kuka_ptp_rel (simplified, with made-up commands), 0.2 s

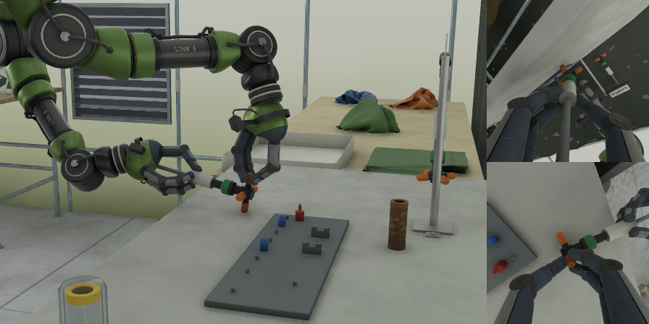R joints -21 19 72 -23 -83 -112, 550 -50 75, -20 19 -96, -66 70 27, 0, tips 0 -9 143, 12 9 146, -12 8 146. L joints -46 -13 62 -135 -71 15, 433 13 62, 84 -51 -18, 48 57 67, 10, tips 0 17 145, 12 -14 146, -12 -6 145. Torso joints 820. Base. Camera 454 -1258 380, 6 97 -22, 100 -6 1

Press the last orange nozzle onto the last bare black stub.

R: PTP_REL {A1 -0.19, A2 0.96, A3 -1.71, A4 -0.67, A5 -3.12, A6 6.06}
L: GRIP(0.4)
